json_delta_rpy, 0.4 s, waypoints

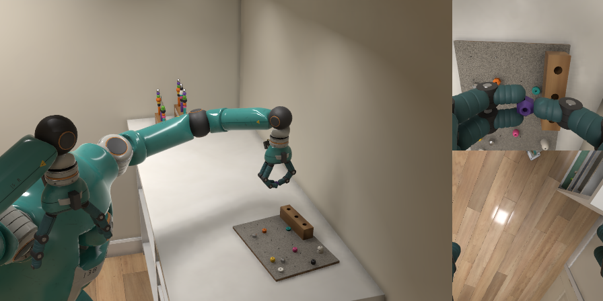R 278 -284 1166, -1 0 -100, 47 88 0, 126, tips 0 -75 146, 12 74 147, -12 74 147. L 540 450 949, 0 -1 -100, 77 64 0, 6, tips 0 13 129, 12 -10 130, -12 -11 130. Base. Camera 812 -1004 1772, -26 86 -43, 96 29 0

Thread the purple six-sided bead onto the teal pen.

{"right": {"position": {"x": -0.6, "y": -0.1, "z": -0.4}, "rotation": {"roll": -0.2, "pitch": -0.1, "yaw": -0.2}}, "left": {"position": {"x": -75.1, "y": 65.6, "z": 3.8}, "rotation": {"roll": 0.0, "pitch": 0.3, "yaw": 5.1}, "grip": 0.00, "thumb": {"thumb_x": 0.0, "thumb_y": -2.1, "thumb_z": -0.8}, "index": {"index_x": 0.0, "index_y": 1.4, "index_z": -0.8}, "middle": {"middle_x": 0.0, "middle_y": 1.3, "middle_z": -0.8}}, "base": {"forward": 0.0, "left": -0.3, "turn_left": 0.0}}
